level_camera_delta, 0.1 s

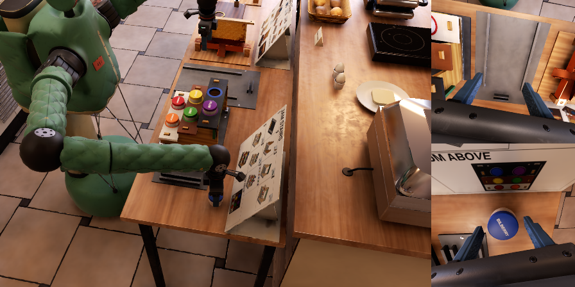R 23 1099 725, 0 100 1, 2 1 -100, 75. L -21 903 1401, 0 100 0, 25 0 97, 75. Base. Camera 1150, 2 75 66, 100 -2 0

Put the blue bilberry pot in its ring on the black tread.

R501515500500500500500 L500500500 B500500500
